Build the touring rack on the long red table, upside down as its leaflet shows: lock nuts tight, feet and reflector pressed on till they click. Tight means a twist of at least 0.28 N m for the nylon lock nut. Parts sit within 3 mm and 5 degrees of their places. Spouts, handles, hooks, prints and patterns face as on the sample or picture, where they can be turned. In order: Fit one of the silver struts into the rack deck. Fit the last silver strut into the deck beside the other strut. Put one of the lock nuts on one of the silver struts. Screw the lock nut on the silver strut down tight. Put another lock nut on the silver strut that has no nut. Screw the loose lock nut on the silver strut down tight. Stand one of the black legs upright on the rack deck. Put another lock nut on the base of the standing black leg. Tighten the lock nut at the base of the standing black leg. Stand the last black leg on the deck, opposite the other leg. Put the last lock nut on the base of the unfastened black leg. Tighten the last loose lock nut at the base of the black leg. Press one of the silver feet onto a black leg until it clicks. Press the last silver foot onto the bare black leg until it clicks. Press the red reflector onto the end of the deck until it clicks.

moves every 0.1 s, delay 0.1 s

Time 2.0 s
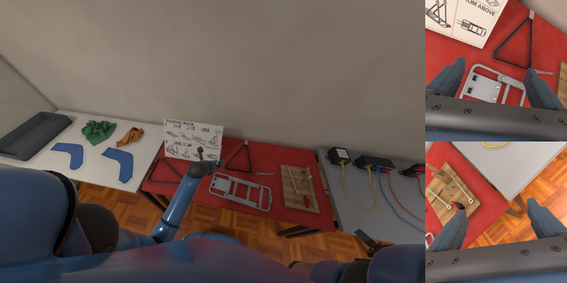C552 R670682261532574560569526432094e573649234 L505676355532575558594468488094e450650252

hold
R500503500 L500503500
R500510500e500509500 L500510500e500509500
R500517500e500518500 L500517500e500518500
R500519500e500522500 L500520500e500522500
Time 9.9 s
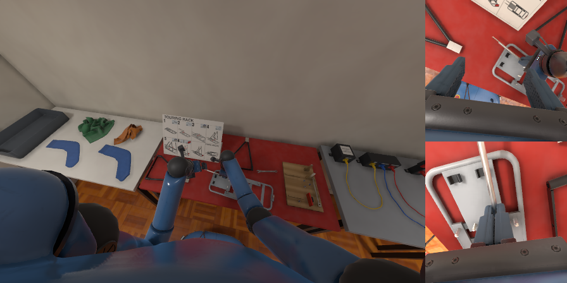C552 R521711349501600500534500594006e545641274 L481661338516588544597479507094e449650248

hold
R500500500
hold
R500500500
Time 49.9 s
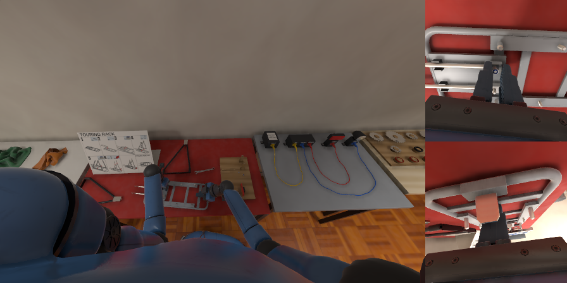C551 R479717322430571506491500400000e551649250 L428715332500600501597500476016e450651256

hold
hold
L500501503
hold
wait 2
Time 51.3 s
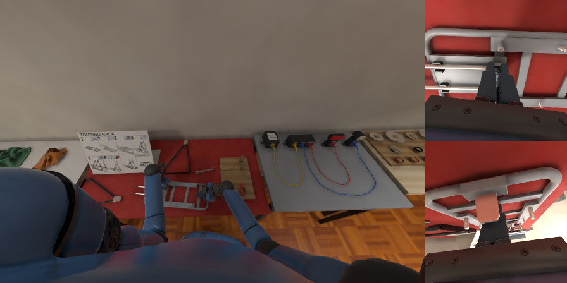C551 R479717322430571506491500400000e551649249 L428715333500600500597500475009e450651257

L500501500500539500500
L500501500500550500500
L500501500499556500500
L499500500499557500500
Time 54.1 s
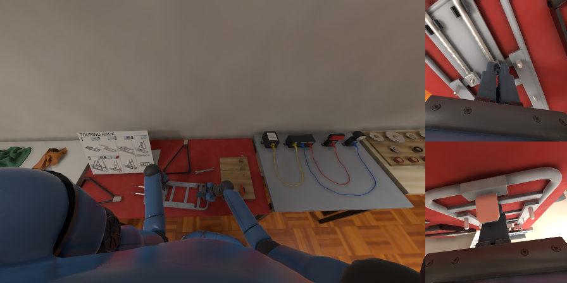C552 R479717322430571506491500400000e551649249 L428715332500600500569500573009e450651256

L501500500500500499510
L501500500500500499507
hold
hold
L500500501499497500500
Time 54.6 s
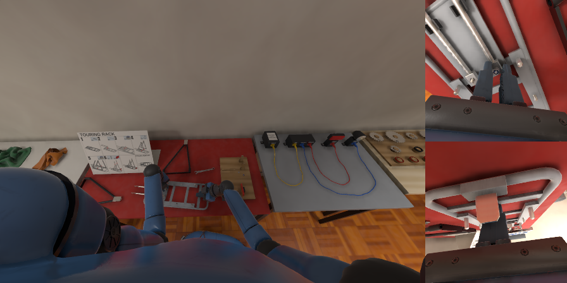C551 R479717322430571506491500400000e551649250 L428715332500600500569499572016e450651256

L499501501499483500500
L499501502500467500500
L499501501500454500500
L500500501500447500500
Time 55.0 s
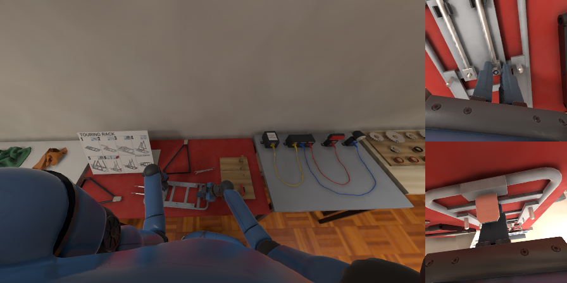C551 R479717322430571506491500400000e551649250 L428715332500600500531500595016e450651256

L500500501500444500500
L500501501500443500500
L500501501500443500500
L500501501500444500500
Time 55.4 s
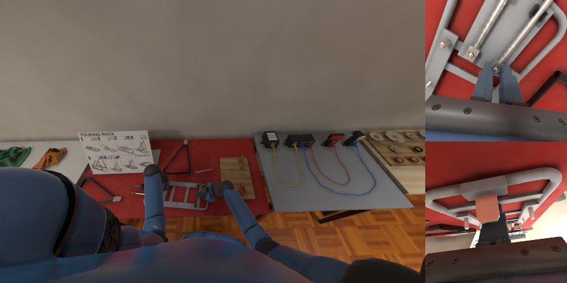C551 R479717322430571506491500400000e551649250 L428715332500600501458499591016e450651256

L499501501500444499500
L499500501500443499500
L500500502500443500500
L500501502499443500500
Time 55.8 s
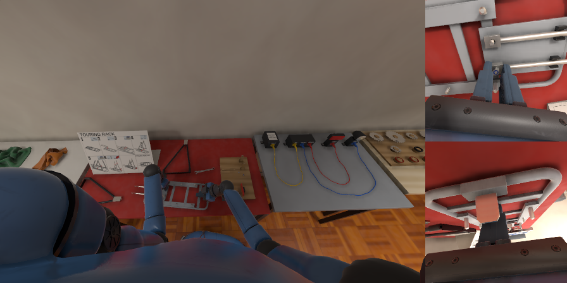C551 R479717322430571506491500400000e551649250 L427715332500600501404500528016e450651256

L499501501500443500500
L499500501500443500500
L500500501500444499500
L500501501500444499500
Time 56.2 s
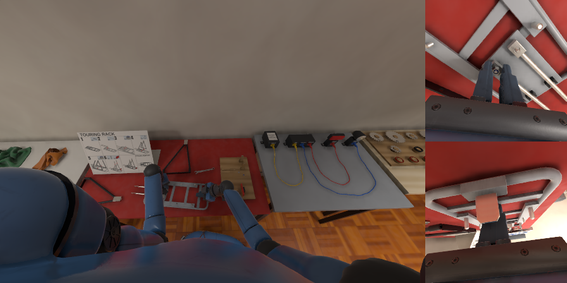C551 R479717322430571506491500400000e551649250 L427715333499600500416500446016e450651256

L500501500500443500500
L500501501500443500500
L500501501500443500500
L500500501500443500500
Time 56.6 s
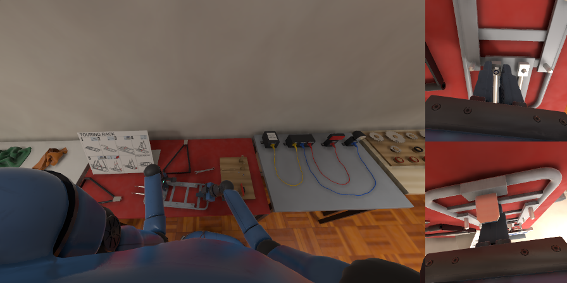C551 R479717322430571506491500400000e551649250 L428715333499600500497500400016e450651256

L500500501500443500500
L499501501500444499500
L499501501500444499500
L500501501499445500500
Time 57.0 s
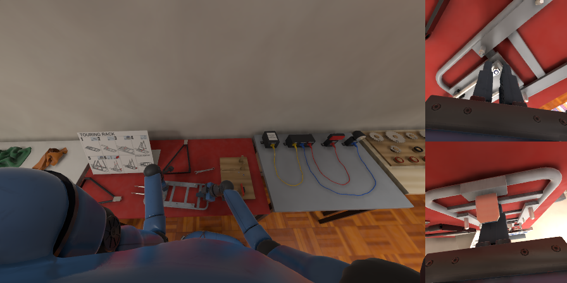C551 R479717322430571506491500400000e551649250 L427715332500600500573500432016e450651256

L500500501499455500500
L500500501500467500500
L500501501500482500500
L500501501
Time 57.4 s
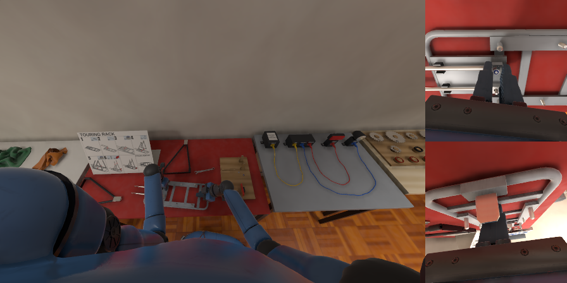C551 R479717322430571506491500400000e551649250 L428715332500600500597500475016e450651257

hold
hold
L500501501500500500484
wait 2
L499500501
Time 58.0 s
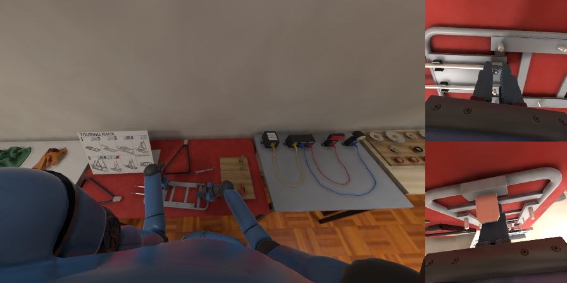C551 R479717322430571506491500400000e551649250 L428715332500600500597500477016e450651257

hold
hold
L500500501500510500500
L500501501500526500500
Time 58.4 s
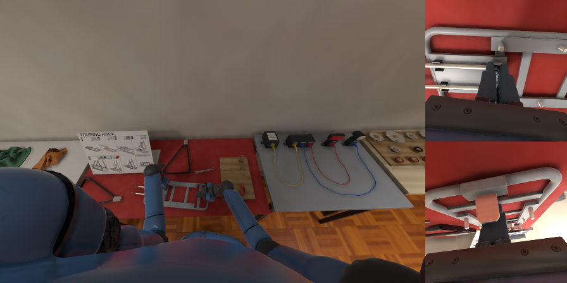C551 R479717322430571506491500400000e551649250 L427715332500600500597500476009e450651256

L500501501500540500500
L500501501500550500500
L499501501500556500500
L499501501500557500500
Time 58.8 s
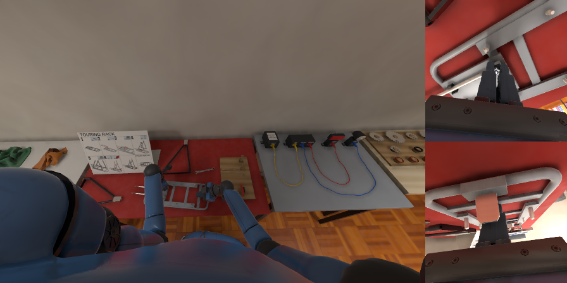C551 R479717322430571506491500400000e551649250 L428715332500600500563500423009e450651256

L499501501500557500500
L499501501500557500500
L500501501500557500500
L500501501500557500500
